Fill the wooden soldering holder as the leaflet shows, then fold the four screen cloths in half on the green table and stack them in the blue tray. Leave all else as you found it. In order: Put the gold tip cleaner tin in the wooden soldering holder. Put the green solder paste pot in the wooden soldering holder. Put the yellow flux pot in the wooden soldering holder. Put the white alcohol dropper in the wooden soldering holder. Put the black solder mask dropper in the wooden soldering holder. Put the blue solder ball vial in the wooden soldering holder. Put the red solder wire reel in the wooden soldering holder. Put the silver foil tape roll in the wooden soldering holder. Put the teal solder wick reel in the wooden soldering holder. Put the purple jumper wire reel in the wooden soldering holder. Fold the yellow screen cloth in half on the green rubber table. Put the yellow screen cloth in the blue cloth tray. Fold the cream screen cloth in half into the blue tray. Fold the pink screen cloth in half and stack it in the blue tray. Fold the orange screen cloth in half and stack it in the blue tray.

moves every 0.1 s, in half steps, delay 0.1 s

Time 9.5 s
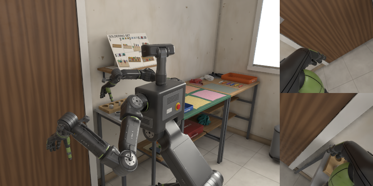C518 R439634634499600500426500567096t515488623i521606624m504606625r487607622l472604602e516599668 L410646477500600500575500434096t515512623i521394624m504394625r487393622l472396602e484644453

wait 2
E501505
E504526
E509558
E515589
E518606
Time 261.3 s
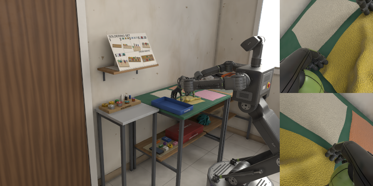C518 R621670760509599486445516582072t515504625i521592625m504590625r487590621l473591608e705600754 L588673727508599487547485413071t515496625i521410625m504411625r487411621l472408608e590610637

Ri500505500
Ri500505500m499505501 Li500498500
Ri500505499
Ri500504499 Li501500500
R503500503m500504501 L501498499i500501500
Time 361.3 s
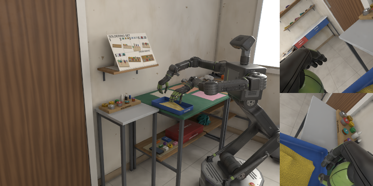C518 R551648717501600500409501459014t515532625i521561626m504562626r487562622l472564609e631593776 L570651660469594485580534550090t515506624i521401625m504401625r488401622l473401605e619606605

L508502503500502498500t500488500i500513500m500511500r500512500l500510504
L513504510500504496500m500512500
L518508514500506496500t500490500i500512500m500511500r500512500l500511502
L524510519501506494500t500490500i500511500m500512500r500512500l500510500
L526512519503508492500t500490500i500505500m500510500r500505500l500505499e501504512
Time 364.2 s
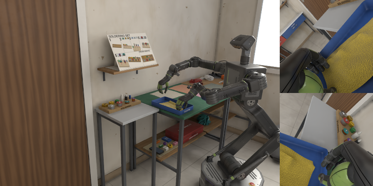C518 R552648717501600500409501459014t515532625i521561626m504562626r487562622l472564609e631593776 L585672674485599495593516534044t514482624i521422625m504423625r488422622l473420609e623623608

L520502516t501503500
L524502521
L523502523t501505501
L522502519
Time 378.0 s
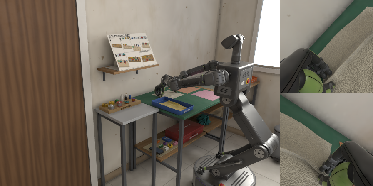C518 R589671800498600502448498585002t515531625i521547624m504551626r488555622l472590609e678602778 L551674767499600502551502414011t515469624i521443626m504444626r488442622l472444609e570617669

Rt500505500r500494499 Lt500495500i500506500m500506500r500506500l500505500
Rr500494499 Lt500495500i500507499m500506500r500506500l500505500
Rt500504500 Lt500495500i500507498m500506500r500506500
Rt500506500r500498500 Lt500494500r500505500
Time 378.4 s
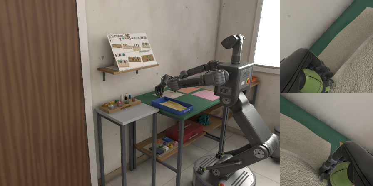C518 R589671800498600502448498585000t515535625i521547625m504547625r487547621l472590609e678602778 L551674767499600502551502414000t515465625i521449626m504451626r488450622l472450609e570617669

Lt500493499
Rt500506499 Lt500493498i500504499m501503498
R501500499t500508499 Lt501486495i499509497m501505497
Rt500508499 Lt502480492i499512495m501506496
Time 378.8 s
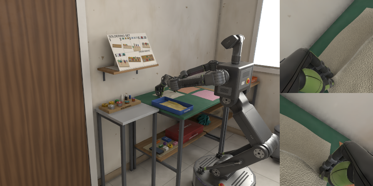C518 R589671800498600502448498585000t515539625i521549625m504547625r488547621l472590609e678602778 L551674767499600502551502414000t516464625i521450625m504452626r488453622l472451609e570617669

Rt500508499 Lt501480493
Ri500499500
Rt501510496i499495498m500498499
Rt502516493i499491496m500496498
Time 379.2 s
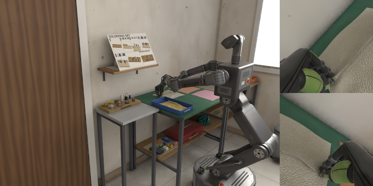C518 R589672800498600502448498585000t515541626i521550625m504547625r488547621l472590609e678602778 L551674767499600502551502414000t517463625i523450626m504453625r488453622l472451609e570617669

Rt502520491i499489495m501495497
hold
hold
Rt503519493
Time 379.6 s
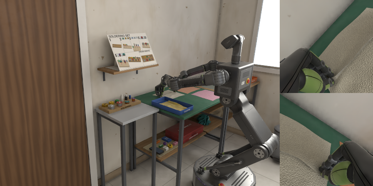C518 R589672800498600502448498585000t515543624i523549625m505547625r488547621l472590609e678602778 L551674767499600502551502414000t517463625i523450626m504453625r488453622l472451609e570617669

R501496499m500495498
R501492499 L501496499
R501488499 L501490499
R503482500l501499500 L504484498
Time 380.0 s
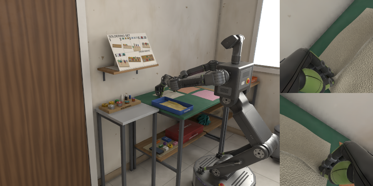C518 R589671800498600502448498585000t515543624i523549625m504547625r488547621l472590609e678602778 L551673767499600502551502414000t517463625i523450626m504454625r488453622l472451609e570617669

R501478499 L503478497
R501476499 L501474499t500481493
R501476499l500499500 L501474499
R501476499t500502500i498500500m500503500r500504500 L501476499
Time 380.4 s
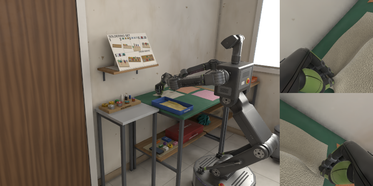C518 R589666800498600502448497585000t515543624i523549625m504547625r487547621l473589609e679599779 L552669767499600502551502414000t517463625i523450626m504454625r488453622l472451609e569615668

R501476499 L501478499
R501476499t500501499 L501476499
R503478500i499498499 L501478499499500499500
R503482500t501502499 L501482499
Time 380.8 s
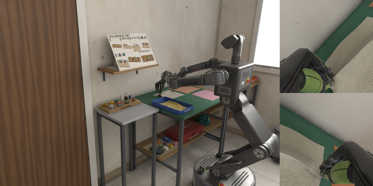C518 R589662800498600502448498585000t514542625i521551626m504550625r487551621l473588609e680597779 L551664767499600502551502414000t517463625i523450626m504454625r488453622l472451609e569613668

R501488499t501504499i500497499l500499500 L501486499
R501492499t501505499
hold
Rt501504499i499497499
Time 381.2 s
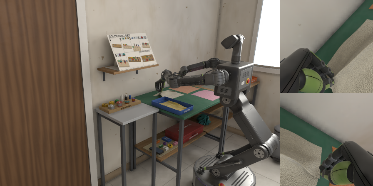C518 R589660800498600502448498585000t515542625i521552626m504550625r487551621l473587609e680596779 L551663767499600501551501414000t517463625i523450626m504454625r488453622l472451609e569612669

Rt501503499
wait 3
Ri500497499
hold
Rt500503499
hold
Ri500498499
hold
hold
Rt501504498i500497499m500499499
hold
Ri499497499
Rr500501500l500499500
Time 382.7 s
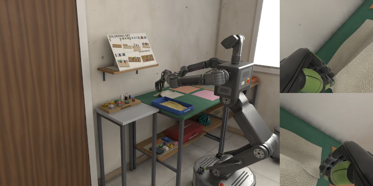C518 R589660800498600502448498585000t515542624i522552626m504550625r487551621l473587609e680596779 L551663767499600501551501414000t517463625i523450626m504454625r488453622l472451609e569612669

Rt500496500i500504500m500507501r500507501l500497500
Rt500484501i501515501m500517501r500514501l499495500
Rt500478501i501519501m500521501r500518500l499494500
Rt500482500i499518500m500513500r500511499l500494500
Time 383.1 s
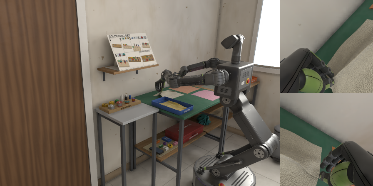C518 R589660800498600502448498585021t515529625i522565627m504565626r487564622l472581609e680596779 L551663767499600501551501414000t517463625i523450626m504454625r488453622l472451609e569612669

Rm500509500r500510499l501496500
Ri499504499
Rr500505500
hold
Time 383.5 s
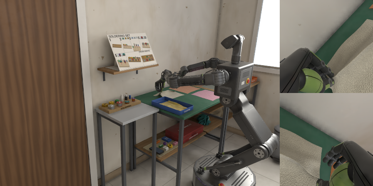C518 R589660800498600502448498585040t514519624i521574626m504574626r487575621l473577609e680596779 L551663767499600501551501414000t517463625i523450626m504454625r488453622l472451609e569612669

hold
R503500497499500499500
R501502496497500497500
R498508496494500497500
R497512497491500495500
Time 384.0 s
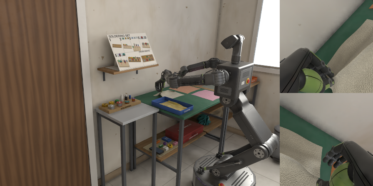C518 R589661800500600500448500585040t514519624i521574626m504574626r487575621l473577609e679597779 L551663767499600501551501414000t517463625i523450626m504454625r488453622l472451609e569612669

R497516494490500493500
R497516494490500493500
R498516496491500495500
R498514496493500496500
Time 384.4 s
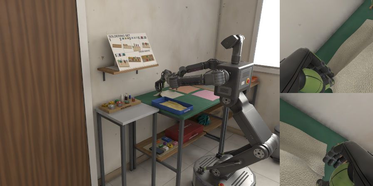C518 R589665799505600493448509585040t514519624i521574626m504574626r487575621l473577609e676599777 L551663767499600501551501414000t517463625i523450626m504454625r488453622l472451609e569612669

R501514496494500497500
R503512497
R503510497
R503510497
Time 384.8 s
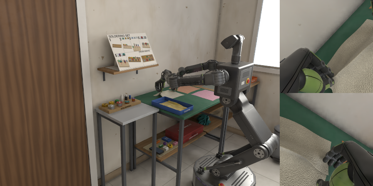C518 R588668798506599489448513584040t514519624i521574626m504574626r487575621l473577609e675601776 L551663767499600501551501414000t517463625i523450626m504454625r488453622l472451609e569612669

R503510497
R503506497
R503504497
hold
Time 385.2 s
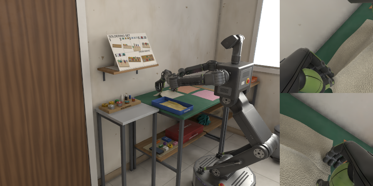C518 R589670798506599489448512585040t514519624i521574626m504574626r487575621l473577609e675602776 L551663767499600501551501414000t517463625i523450626m504454625r488453622l472451609e569612669

hold
hold
R501498499
R501502499
R501506499
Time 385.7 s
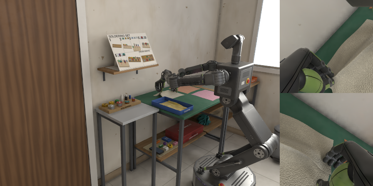C518 R589671798506599489448512585040t514519624i521574626m504574626r487575621l473577609e674603776 L551663767499600501551501414000t517463625i523450626m504454625r488453622l472451609e569612669

hold
Rm500501500
hold
R503502500
R501502501
R499502504i500502500
R494502506m500502500
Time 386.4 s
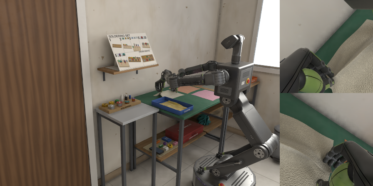C518 R588671798506599490448512585039t514519624i521572625m504573625r487575621l473577609e674603775 L551663767499600501551501414000t517463625i523450626m504454625r488453622l472451609e569612669

R494502506
R497502506i501504501
Ri501505501
R501500501i501506501m500503501
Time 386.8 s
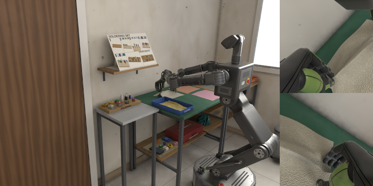C518 R587672800506599490448512584038t514519624i521571625m504573625r487575621l473577609e673603774 L551663767499600501551501414000t517463625i523450626m504454625r488453622l472451609e569612669

Ri501507501
Ri501507501m500503501
Ri501507501m500503501
Ri501507501m500504501
Ri500507501
R503502500503500500500i500507501
R504504498507500504500i500507501
